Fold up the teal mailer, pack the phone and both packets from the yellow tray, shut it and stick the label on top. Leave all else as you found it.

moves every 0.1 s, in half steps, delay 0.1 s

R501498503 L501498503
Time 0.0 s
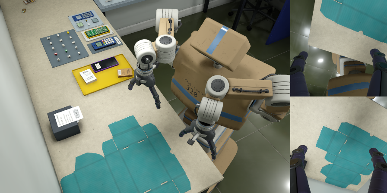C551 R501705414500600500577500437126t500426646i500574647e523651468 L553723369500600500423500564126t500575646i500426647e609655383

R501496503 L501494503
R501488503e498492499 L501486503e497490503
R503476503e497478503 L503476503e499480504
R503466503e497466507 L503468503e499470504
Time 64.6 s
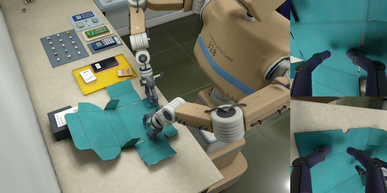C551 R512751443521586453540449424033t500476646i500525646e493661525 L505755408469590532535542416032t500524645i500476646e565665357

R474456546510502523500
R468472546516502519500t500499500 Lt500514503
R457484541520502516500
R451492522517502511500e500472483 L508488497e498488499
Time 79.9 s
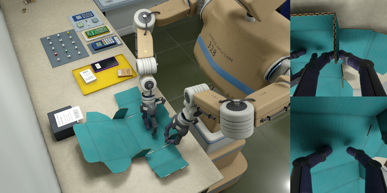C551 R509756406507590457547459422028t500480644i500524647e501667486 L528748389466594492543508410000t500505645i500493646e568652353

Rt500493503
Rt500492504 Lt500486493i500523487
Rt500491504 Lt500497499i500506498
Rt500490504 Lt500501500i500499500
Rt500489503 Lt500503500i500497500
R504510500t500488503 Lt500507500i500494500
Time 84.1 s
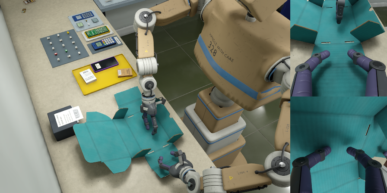C551 R509755406507590457547459422031t500476646i500524647e501666485 L526750370463557573589500545042t500530647i500471648e603680328

Lt500554480i500444481
Lt500533481i500462480
hold
Lt500506495
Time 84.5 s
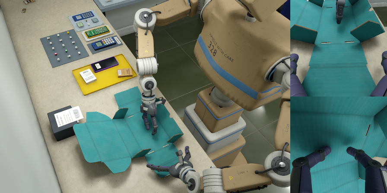C551 R509755406507590457547459422031t500477645i500524647e501666485 L526750370463557573589500545126t500595633i500403632e603680328

Lt500504496
Lt500501498
L494508511t500501498
L473540537
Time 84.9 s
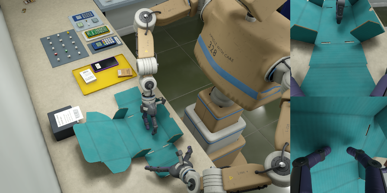C551 R509755406507590457547459422031t500477645i500524647e501666485 L526750370463557573589500545126t500601627i500399629e603681328

L455562567
L451548584
Rt500486503 L460522577
L479506545
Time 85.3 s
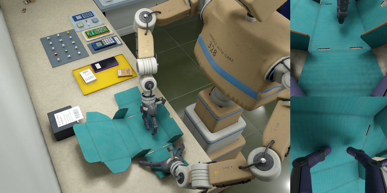C551 R509755406507590457547459422031t500477645i500524647e501666485 L517760384463557574589500545126t500601627i500399629e592689337

hold
hold
hold
L498482512t500500501i500510506
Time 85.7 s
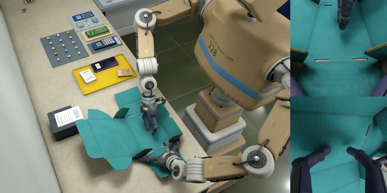C551 R509755406507590457547459422032t500476645i500524647e501666485 L516761387463557573589500545126t500601626i500398628e592690338

L499468513i500513509
L503460514i500513508
L506458513t500497502i500502501e504478484
L503458508t500492506i500507505
